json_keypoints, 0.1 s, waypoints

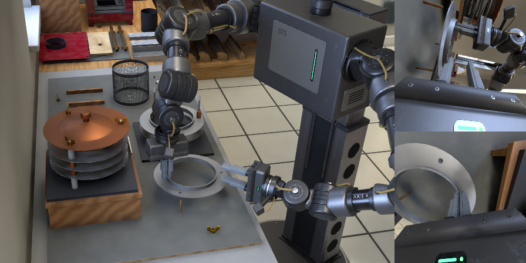R 593 -15 92, 1 0 -100, 96 -30 1, 2. L 469 100 120, 44 -90 -1, 0 0 100, 31. Base. Camera 1291 1017 1019, -52 -67 -53, -80 60 3
{"right": {"points": [591.4, -14.8, 211.9, 582.4, -11.6, 91.7, 603.7, -18.2, 92.0]}, "left": {"points": [416.2, 208.0, 120.1, 469.2, 100.3, 144.9, 469.1, 100.5, 94.2]}, "base": [0.0, 0.0, 0.000]}

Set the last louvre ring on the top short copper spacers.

{"right": {"points": [585.6, -25.3, 231.0, 577.2, -21.1, 111.0, 595.3, -29.4, 111.1]}, "left": {"points": [415.5, 208.3, 120.4, 468.5, 100.6, 145.4, 468.5, 100.7, 94.7]}}
